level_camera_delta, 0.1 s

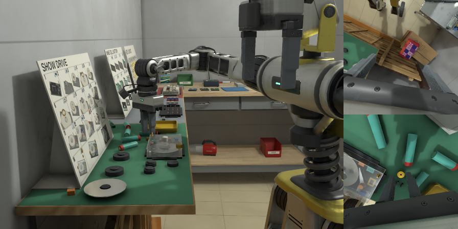R -83 303 1115, 0 100 -1, -69 0 73, 27. L 153 64 557, 0 100 0, 27 0 -96, 110. Base. Camera 1348, 0 22 98, 100 2 0

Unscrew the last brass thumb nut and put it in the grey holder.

R503475496500529500500 L500500500 B500500500
